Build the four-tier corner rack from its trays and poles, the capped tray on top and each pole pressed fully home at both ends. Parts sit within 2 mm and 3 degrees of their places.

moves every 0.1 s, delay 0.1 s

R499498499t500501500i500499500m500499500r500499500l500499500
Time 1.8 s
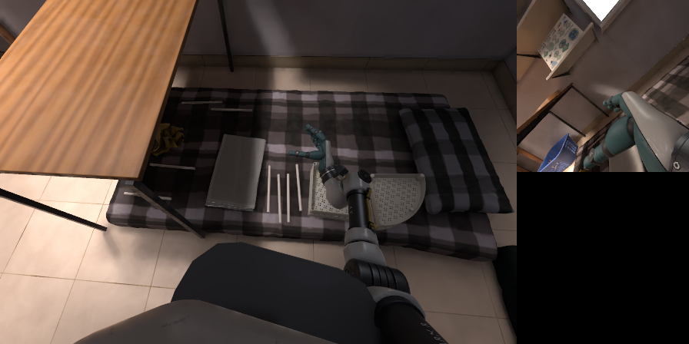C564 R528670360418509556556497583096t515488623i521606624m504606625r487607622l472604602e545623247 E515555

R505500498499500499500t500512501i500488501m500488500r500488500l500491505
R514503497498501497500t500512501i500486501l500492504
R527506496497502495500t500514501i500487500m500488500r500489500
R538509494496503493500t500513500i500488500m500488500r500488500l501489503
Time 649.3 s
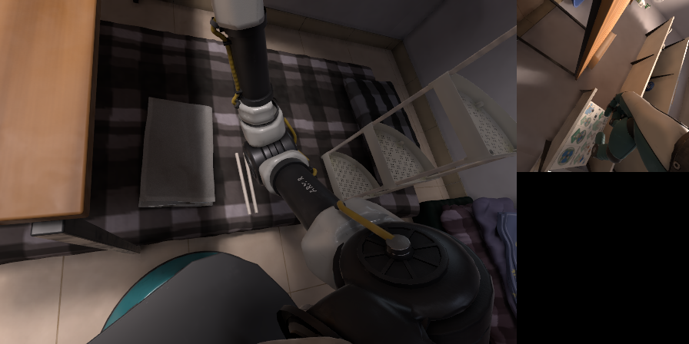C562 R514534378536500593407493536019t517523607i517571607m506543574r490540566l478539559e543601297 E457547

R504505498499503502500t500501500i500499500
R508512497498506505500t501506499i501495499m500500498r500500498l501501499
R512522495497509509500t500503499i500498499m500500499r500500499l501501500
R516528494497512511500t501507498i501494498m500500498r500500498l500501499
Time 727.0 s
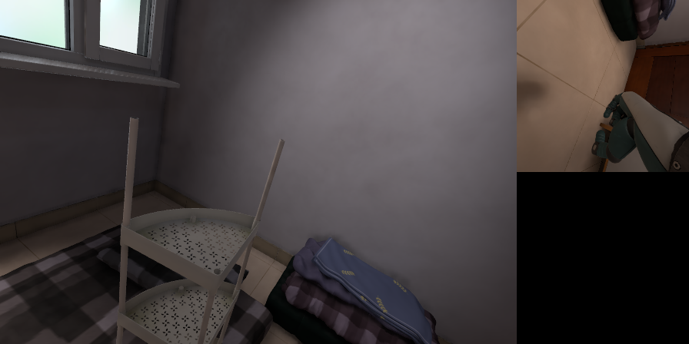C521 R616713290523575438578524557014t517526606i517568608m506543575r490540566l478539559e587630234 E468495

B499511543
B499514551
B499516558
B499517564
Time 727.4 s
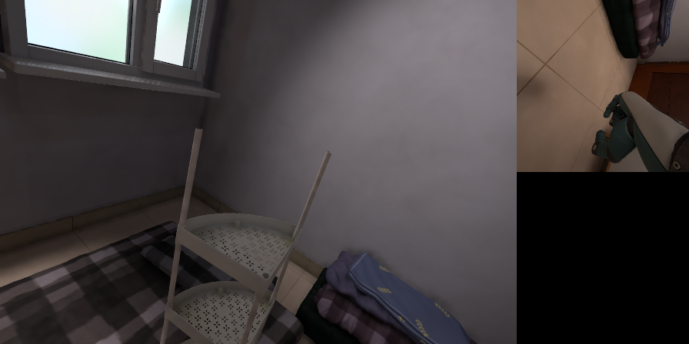C521 R616713290523575438578524557014t517526606i517568608m506543575r490540566l478539559e587630234 E468495

B499519570
B499520574
B498521580
B498522583
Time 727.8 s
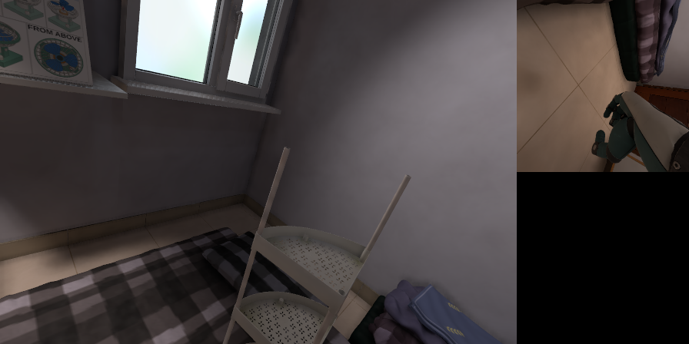C521 R616713290523575438578524557014t517526606i517568608m506543575r490540566l478539559e587630234 E468495

B498522584
B498523585
B498523585
B498523584
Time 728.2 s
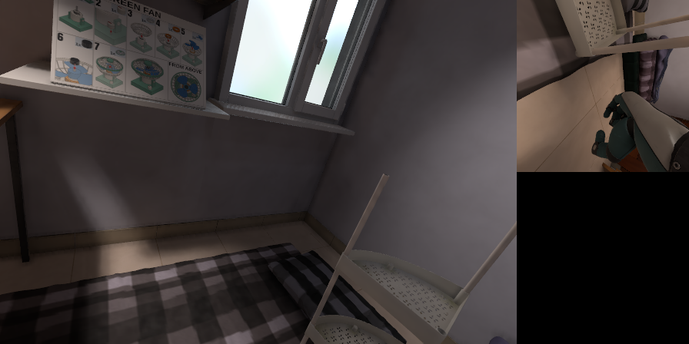C521 R616713290523575438578524557014t517526606i517568608m506543575r490540566l478539559e587630234 E468495

B498522582
R500498499 B498521580
B498520576
B499519571
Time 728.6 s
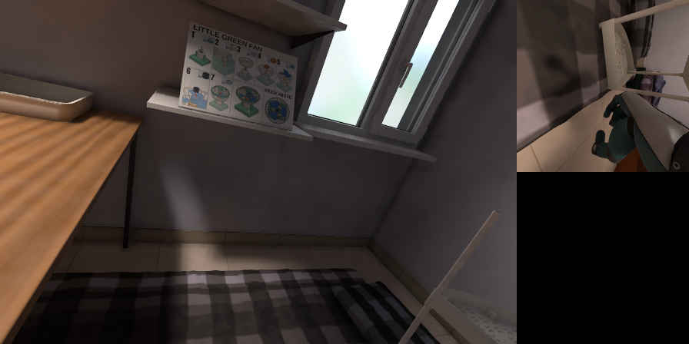C521 R616713290523575438578524557014t517526606i517568608m506543575r490540566l478539559e587630234 E468495

B499517565
B499515559
B499514552
B500512545
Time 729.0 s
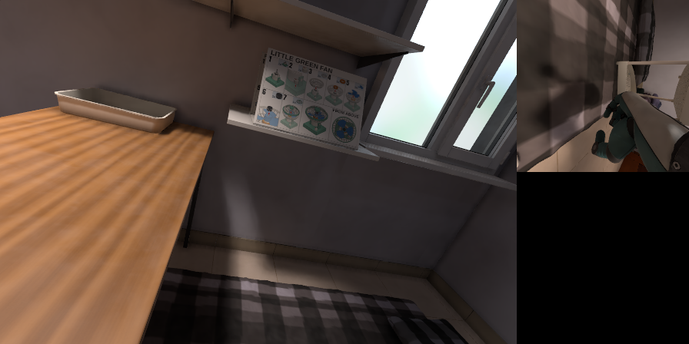C521 R616713290523575438578524557014t517526606i517568608m506543575r490540566l478539559e587630234 E468495

B500510537
B500507527
B499505518
B499503510
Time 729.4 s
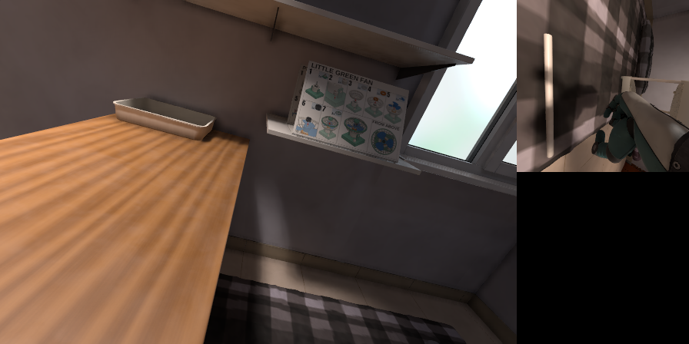C521 R616713290523575438578524557014t517526606i517568608m506543575r490540566l478539559e588630234 E468495

hold
hold
hold
E497509
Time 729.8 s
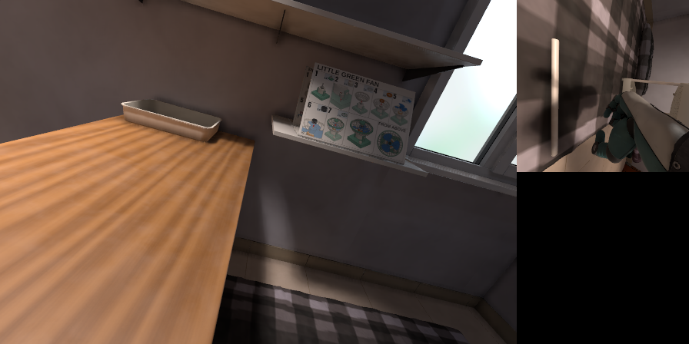C521 R616713290523575438578524557014t517526606i517568608m506543575r490540566l478539559e587630234 E468495

E490533
E481566
E471600
E464624
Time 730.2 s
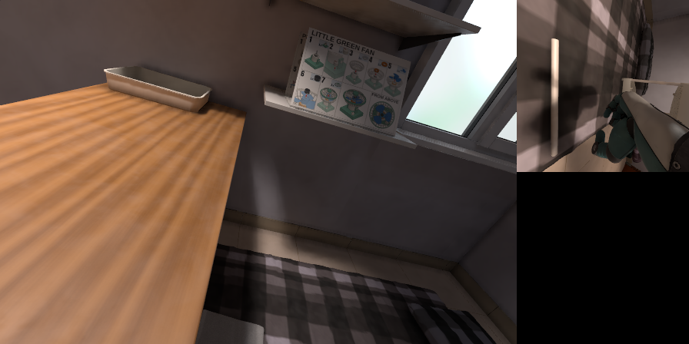C532 R611708297527575439575524562014t517526606i517568608m506543575r490540566l478539559e585625240 E465508

E461634
E463629
E469608
E479574
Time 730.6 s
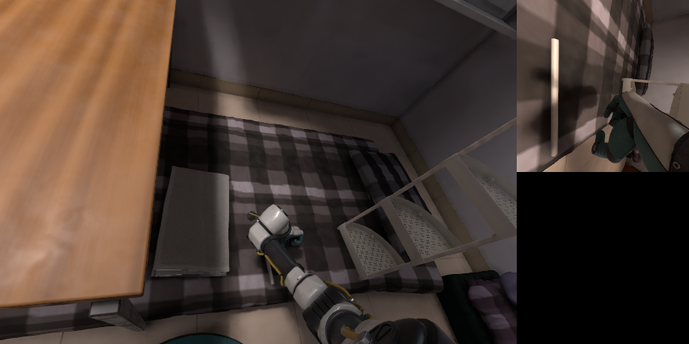C556 R596699320535575444565524572014t517526606i517568608m506543575r490540566l478539559e579616259 E456539

hold
hold
hold
hold
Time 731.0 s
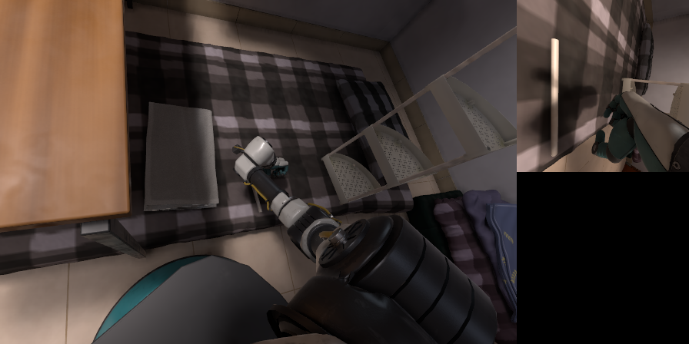C560 R591697326537575445562524575014t517526606i517568608m506543575r490540566l478539559e577615265 E453547

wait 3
R497496499503501502500
R495493498505503504500
R493491498508506505500
R493491497510509505500
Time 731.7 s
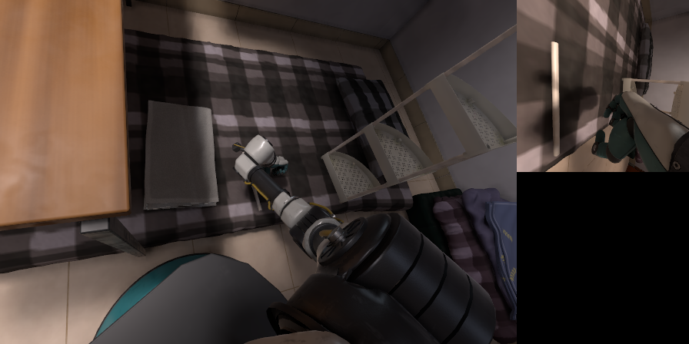C560 R590696326533579448563522574014t517526606i517568608m506543575r490540566l478539559e580613263 E453547

R494493498512511504500
R497496499512513503500
R499500501512513502500
R501503502512513501500
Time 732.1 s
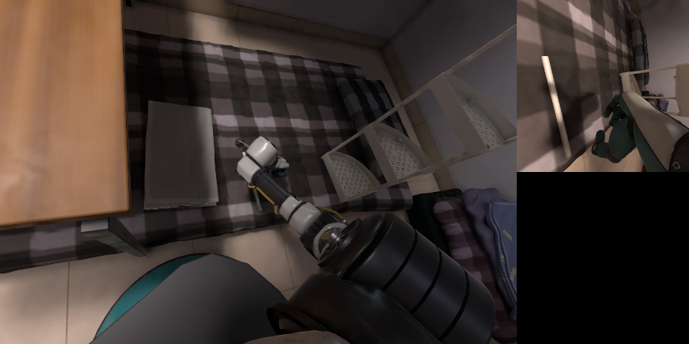C560 R587695326521588458574514566014t517526606i517568608m506543575r490540566l478539559e584612261 E453547

R501506501513514500500
R501508502513514501500
R499512502513513501500
R498514502513512501500
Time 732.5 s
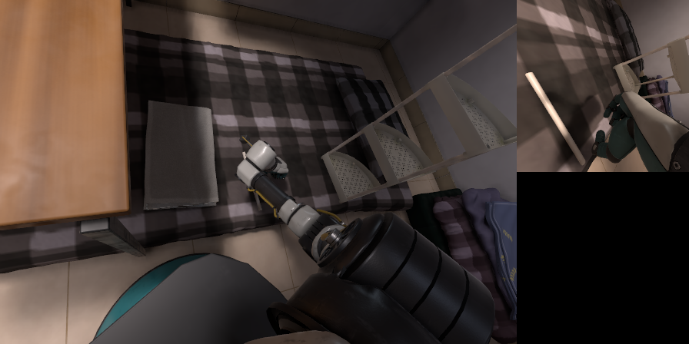C560 R587699327513595471586504552014t517526606i517568608m506543575r490540566l478539559e582614259 E453547

R495517501514512502500
R493519500514512504500
R491521499513510505500
R488520499512509505500
